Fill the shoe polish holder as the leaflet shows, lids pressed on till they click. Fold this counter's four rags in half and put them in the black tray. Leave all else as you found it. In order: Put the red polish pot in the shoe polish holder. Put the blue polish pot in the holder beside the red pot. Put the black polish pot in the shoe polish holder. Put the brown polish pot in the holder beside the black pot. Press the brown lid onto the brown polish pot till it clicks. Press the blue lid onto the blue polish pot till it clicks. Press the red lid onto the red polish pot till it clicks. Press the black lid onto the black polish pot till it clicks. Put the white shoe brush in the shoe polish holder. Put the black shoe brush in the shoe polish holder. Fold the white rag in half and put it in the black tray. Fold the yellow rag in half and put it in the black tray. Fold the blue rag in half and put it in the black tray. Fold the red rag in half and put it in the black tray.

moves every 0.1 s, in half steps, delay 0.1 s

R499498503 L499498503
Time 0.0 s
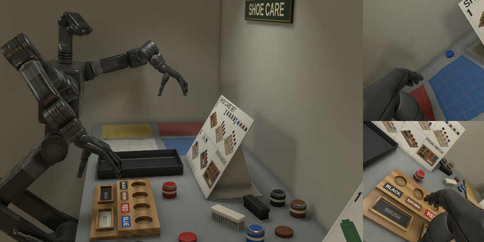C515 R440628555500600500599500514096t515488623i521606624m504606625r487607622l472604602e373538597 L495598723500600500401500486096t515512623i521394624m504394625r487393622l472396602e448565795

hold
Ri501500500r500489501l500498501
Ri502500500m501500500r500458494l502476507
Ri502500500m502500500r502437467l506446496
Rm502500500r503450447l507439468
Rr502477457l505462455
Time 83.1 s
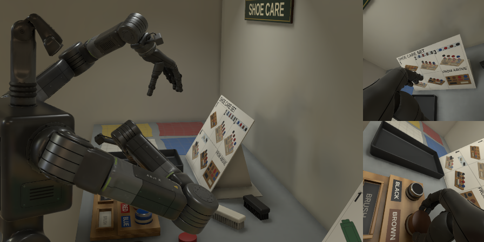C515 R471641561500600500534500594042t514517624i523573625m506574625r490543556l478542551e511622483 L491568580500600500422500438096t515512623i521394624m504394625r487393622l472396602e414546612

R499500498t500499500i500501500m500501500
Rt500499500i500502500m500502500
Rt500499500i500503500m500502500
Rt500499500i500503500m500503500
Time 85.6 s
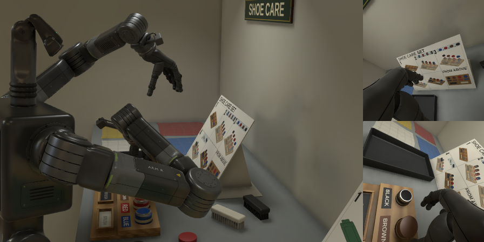C515 R473628562500600500542500591068t515505624i523588625m506588625r490540566l479539559e514613489 L491568580500600500422500438096t515512623i521394624m504394625r487393622l472396602e414547612

R530464502500528500500e516440505
R523474501500520500500e513450500
R514482502500514500500e507466501
Re503482501
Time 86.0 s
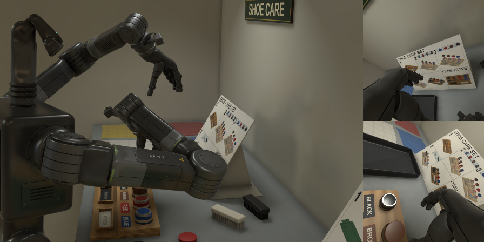C515 R479622563500600500558500582068t515505624i523588625m506588625r490540566l479539559e517602490 L491568580500600500422500438096t515512623i521394624m504394625r487393622l472396602e414547612

hold
hold
hold
B501501500
B503505499
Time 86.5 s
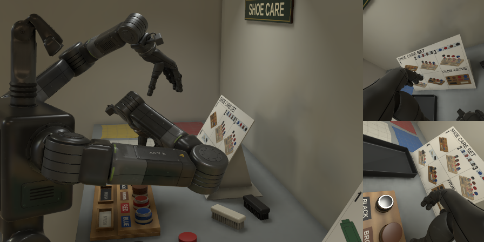C515 R480621563500600500560500580068t515505624i523588625m506588625r490540566l479539559e518599490 L491568580500600500422500438096t515512623i521394624m504394625r487393622l472396602e414546612

R498498501 B505511497
B508518496
B512524494
B515529493
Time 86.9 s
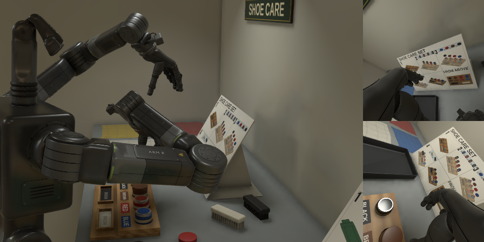C515 R480621566500600501561500580068t515505624i523588625m506588625r490540566l479539559e516599493 L491568583500600500421500438096t515512623i521394624m504394625r487393622l472396602e414547617

B518534492
R500498500 B520539491
B522544489
B524549488
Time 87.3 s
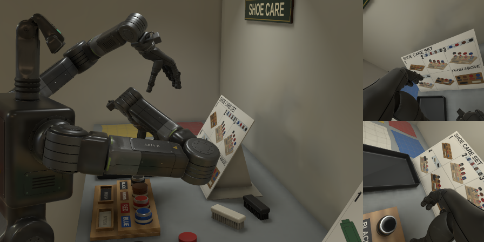C515 R479621580500600500562500578068t515505624i523588625m506588625r490540566l479539559e513599506 L490568597500600500420500440096t515512623i521394624m504394625r487393622l472396602e413547631

B527553488
B529556487
B531560486
B531561485
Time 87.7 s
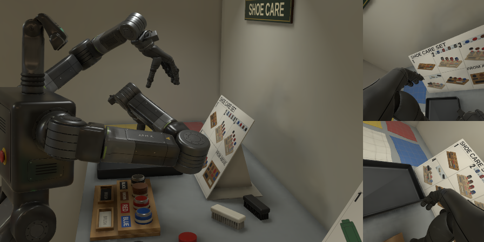C515 R476621601500600500565500576068t515505624i523588625m506588625r490540566l479539559e509599526 L488567618500600500418500443096t515512623i521394624m504394625r487393622l472396602e413547655

B533564485
B534566484
B534566484
B534567484
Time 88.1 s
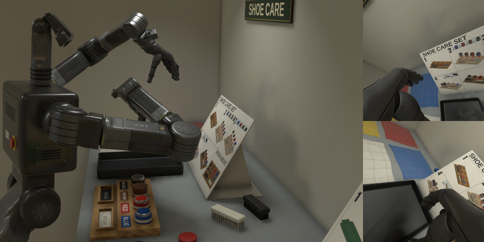C515 R475621627500600500568500573068t515505624i523588625m506588625r490540566l479539559e504599550 L487568643500600500415500447096t515512623i521394624m504394625r487393622l472396602e414546683

B535567484
B535568484
B534566484
B533565484
